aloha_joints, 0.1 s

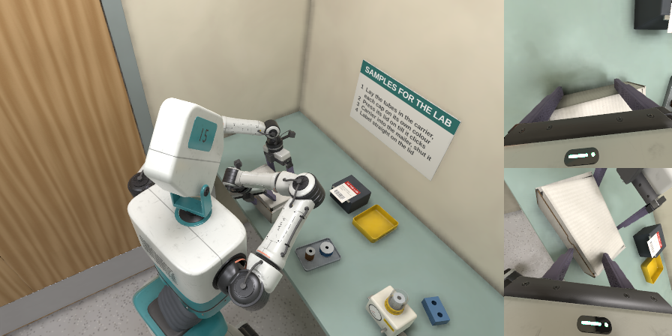R joints 111 -8 -109 102 -104 80 70, 433 75 86, 54 -7 -84, 56 -71 42, 72. L joints 98 24 -111 64 -65 66 26, 598 121 42, 5 -26 -96, -15 -96 25, 128. Torso joints 316. Base. Camera -240 -553 1196, 49 50 -71, 72 -70 0
[1.705, 0.421, -1.933, 1.121, -1.126, 1.155, 0.446, 1.00, 1.937, -0.139, -1.904, 1.787, -1.815, 1.390, 1.216, 0.56, 0.316, 0.000, 0.000, 0.000]

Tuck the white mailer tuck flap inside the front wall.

[1.705, 0.421, -1.933, 1.120, -1.126, 1.154, 0.447, 1.00, 1.908, -0.136, -1.913, 1.776, -1.813, 1.368, 1.207, 0.56, 0.316, 0.000, 0.000, 0.000]
